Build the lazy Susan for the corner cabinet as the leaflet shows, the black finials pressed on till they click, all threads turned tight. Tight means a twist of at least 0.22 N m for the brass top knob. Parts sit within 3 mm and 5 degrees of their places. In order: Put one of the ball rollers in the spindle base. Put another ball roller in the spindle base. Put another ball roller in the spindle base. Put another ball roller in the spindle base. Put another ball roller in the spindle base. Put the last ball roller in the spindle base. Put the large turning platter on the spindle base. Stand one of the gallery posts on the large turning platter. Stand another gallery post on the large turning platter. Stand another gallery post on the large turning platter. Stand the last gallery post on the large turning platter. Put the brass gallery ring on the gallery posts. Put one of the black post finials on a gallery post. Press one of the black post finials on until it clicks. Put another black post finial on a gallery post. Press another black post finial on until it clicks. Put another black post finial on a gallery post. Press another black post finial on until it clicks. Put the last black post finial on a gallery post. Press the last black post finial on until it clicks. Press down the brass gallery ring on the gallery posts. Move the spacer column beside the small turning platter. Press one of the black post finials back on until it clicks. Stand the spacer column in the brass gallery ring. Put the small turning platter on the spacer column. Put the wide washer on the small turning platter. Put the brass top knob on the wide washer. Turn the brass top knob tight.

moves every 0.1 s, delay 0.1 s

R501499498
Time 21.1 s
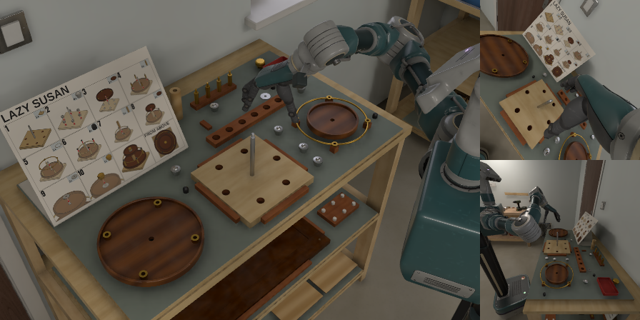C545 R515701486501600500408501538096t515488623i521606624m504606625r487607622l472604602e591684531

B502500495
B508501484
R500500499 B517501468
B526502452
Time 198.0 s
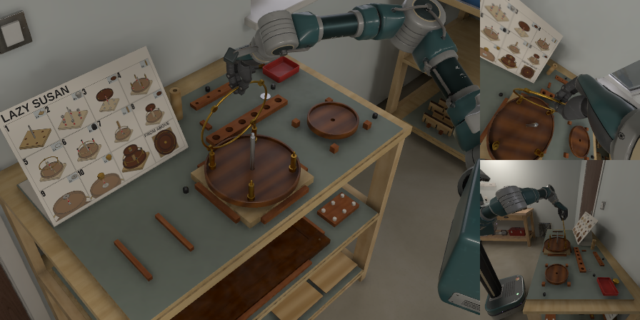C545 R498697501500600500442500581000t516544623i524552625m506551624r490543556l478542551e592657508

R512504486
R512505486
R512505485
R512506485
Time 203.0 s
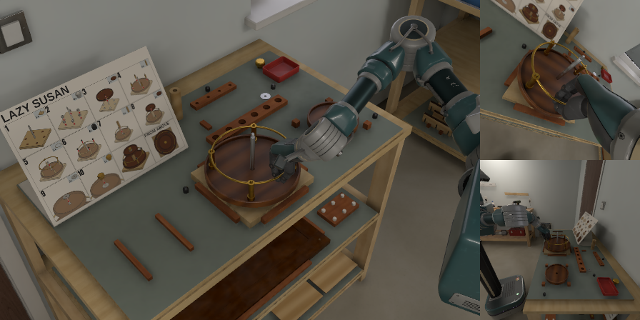C545 R524745477500600500442500581000t516544623i524552625m506551624r490543556l478542551e594673514

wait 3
Rt500505498i499497499m499498499r500500501
Rt500497500i500503500m500504500r500499504l500500503
Rt499488501i500509500m500511501r500498508l501498506
Rt499486502i501511501m500513501r500499506l501498507
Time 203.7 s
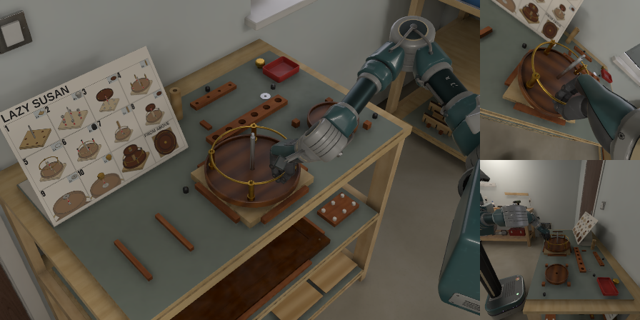C545 R524745476500600500442500581000t516544623i524553625m506552624r490543557l478541552e594673514

Ri500509501
Rr500500502l500499503
Rm500501500r500500502
hold
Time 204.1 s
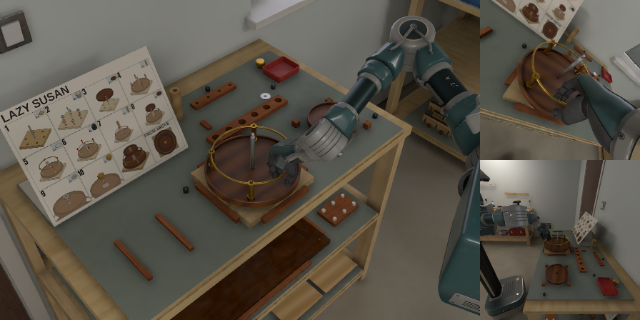C545 R524745476500600500442500581018t515531625i524563626m506564625r490541563l479539558e594673514

Rr500499501
Rr500499501
R500495499
R500486499
R501477499
R501471499e507485499
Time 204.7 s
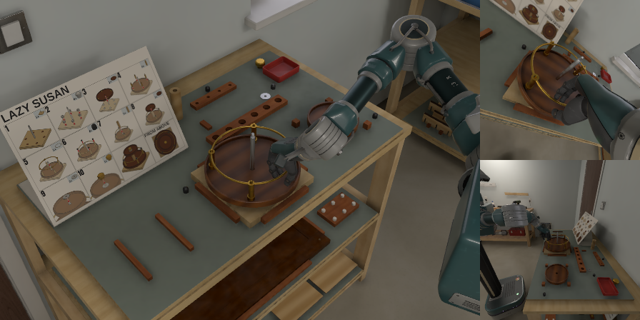C545 R524744477500600500442500581020t515530625i524564626m506565625r490540566l479539560e594672514

R500471498
R500476498
R501486499
R500493499
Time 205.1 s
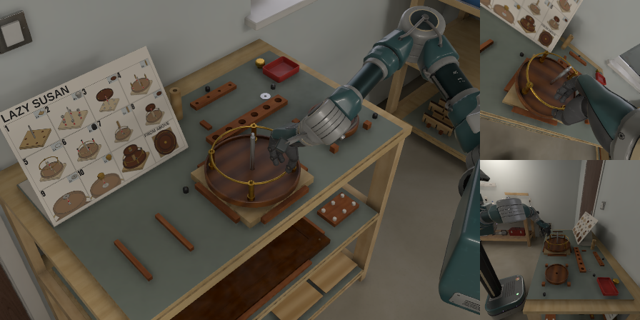C545 R524731476500600500442500581020t515529625i524564626m506565625r490540566l479539560e597667513

R500498499
hold
hold
hold
B500499501
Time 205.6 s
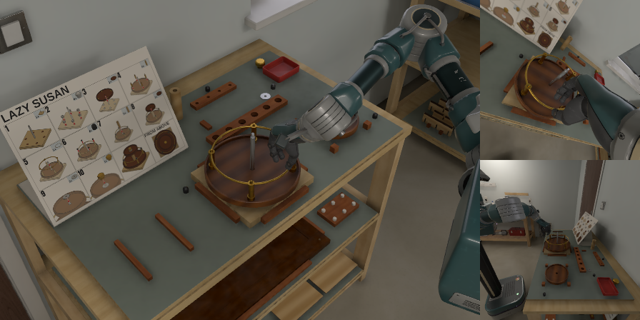C545 R524730477500600500442500581020t515529625i524564626m506565625r490540566l479539560e597666513

B499496511
B498489528
B497484543
B497482546
